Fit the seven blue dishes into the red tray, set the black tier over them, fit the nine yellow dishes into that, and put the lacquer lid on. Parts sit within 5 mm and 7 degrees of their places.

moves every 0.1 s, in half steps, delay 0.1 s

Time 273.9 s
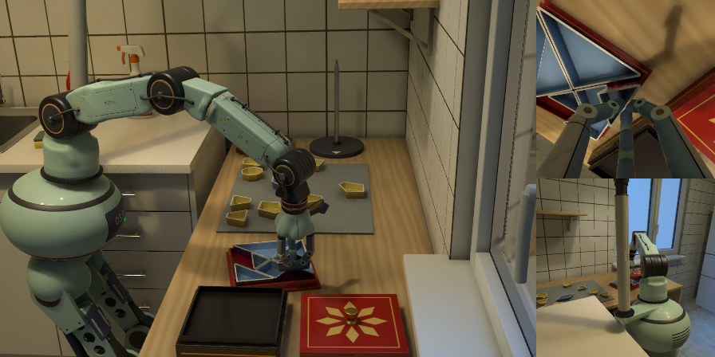C522 R507696602498599513513513402000t500491646i505504646m495504646e440600637

R500502500
hold
R500500500
hold
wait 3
R501502502502500499500
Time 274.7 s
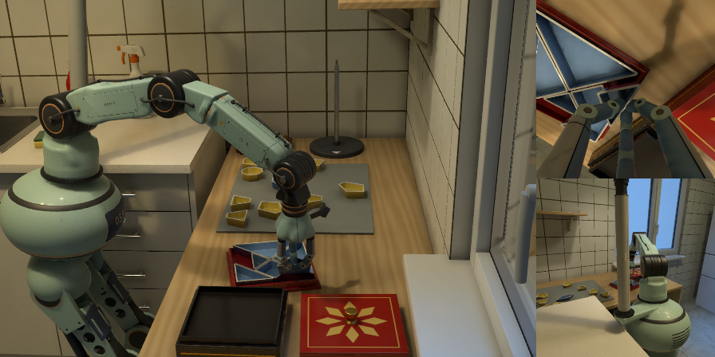C522 R507697602498599512512512401000t500491646i505504646m495504646e441601637

R502506503503498498500
R504508502502496499500
R503510500
R500510500
R500510500
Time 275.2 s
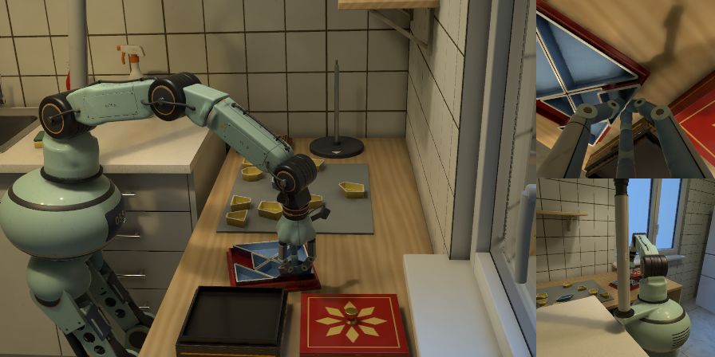C522 R508699602499599513514513402000t500491646i505504646m495504646e441603636

R500510500
R500510500
R498508501
R498510501
R500510500
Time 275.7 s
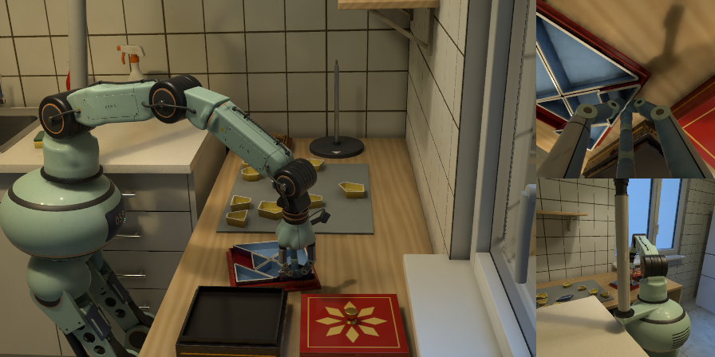C522 R508701602499599513513513402000t500491646i505504646m495504646e441604636

R500510500
R500510500
R500510500
R500506500
R500502500
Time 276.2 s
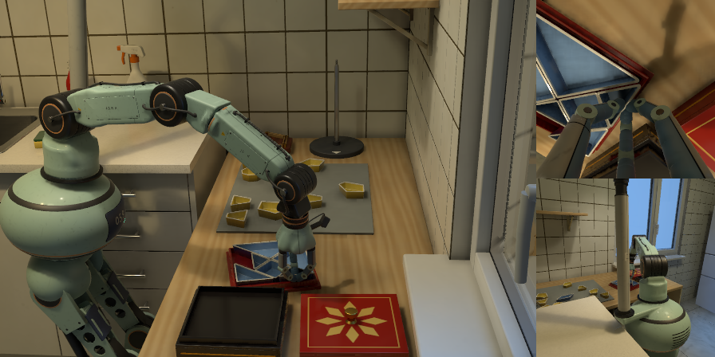C522 R508704602499599513513513402000t500491646i505504646m495504646e441606636

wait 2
Rt500512493i486491490m514491490
Rt500501500i499500500m501500500
Rt500498500i502501500m498501500
Rt500496500i503502500m497502500
Rt500494499i506503499m493503499
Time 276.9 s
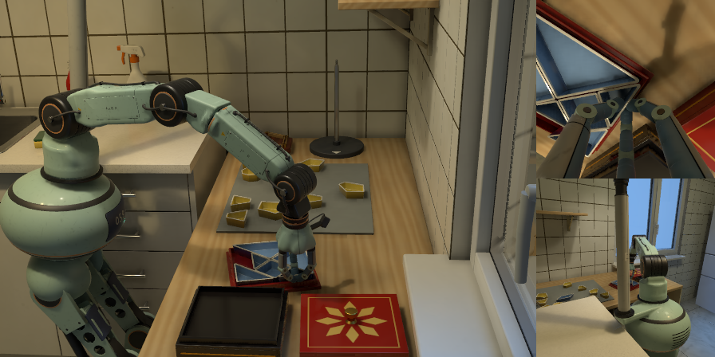C522 R508704602499599513513513402003t500489647i507506647m493505647e441606636

Rt500493499i506502500m493503500
Rt500497500i506502501
Rm497501501
hold
hold
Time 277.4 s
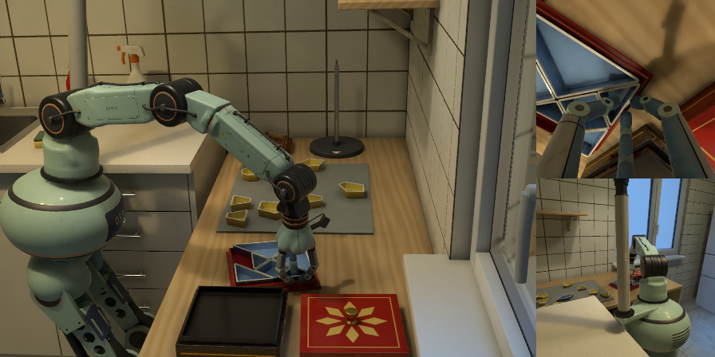C522 R508704602499599513513513402017t500483646i513508646m486509646e441606636

R500494500i502500500
R500486500
R500470500i501500500
R499458506
R498464527499498498500
R496474554
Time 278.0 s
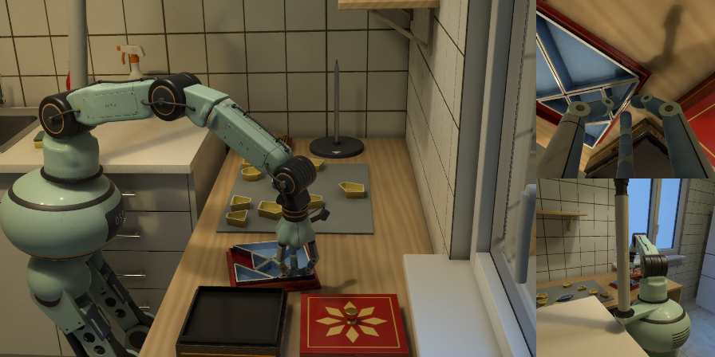C522 R508699603499599513513513402018t500483646i515508646m486509647e441602637

R491488593498496497500
R486496625498494497500
R485498646496492495500
R482498653496492495500
R483498658496492495500
